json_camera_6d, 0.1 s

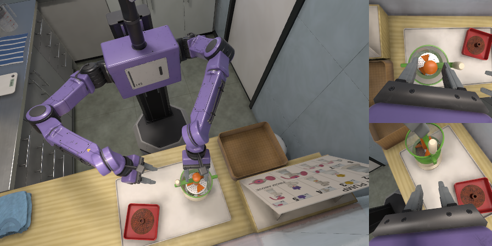R -127 207 794, 60 40 69, -7 88 -46, 40. L 46 205 766, 5 81 58, -100 5 1, 60. Base. Camera 950, -4 -46 -88
{"right": {"position": [-0.127, 0.207, 0.794], "rotation": [0.794, -0.234, -0.561, -0.067, 0.884, -0.463], "gripper": 0.040}, "left": {"position": [0.046, 0.205, 0.766], "rotation": [0.020, 0.581, -0.814, -0.999, 0.051, 0.012], "gripper": 0.060}, "base": [0.000, 0.000, 0.000]}

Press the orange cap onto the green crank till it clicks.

{"right": {"position": [-0.128, 0.207, 0.794], "rotation": [0.794, -0.234, -0.562, -0.067, 0.884, -0.462], "gripper": 0.040}, "left": {"position": [0.048, 0.185, 0.749], "rotation": [0.020, 0.581, -0.814, -0.999, 0.051, 0.012], "gripper": 0.060}, "base": [0.000, 0.000, 0.000]}
